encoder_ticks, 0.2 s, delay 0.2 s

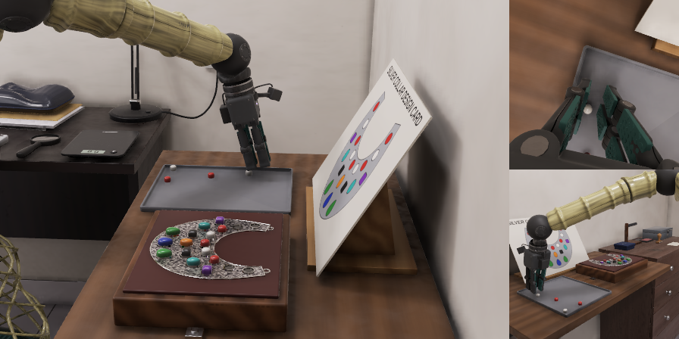R joints 119 15 59 92 -74 -61 59, 815 69 886, 25 4 -97, 17 -99 0, 21. Torso joints 484. Base. Camera 1123 -1292 1380, -21 91 -35, 97 23 1
3407,2224,2714,3096,1209,1355,2719,21,484,0,0,2048

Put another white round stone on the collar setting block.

3405,2221,2710,3100,1206,1362,2726,21,484,0,0,2048
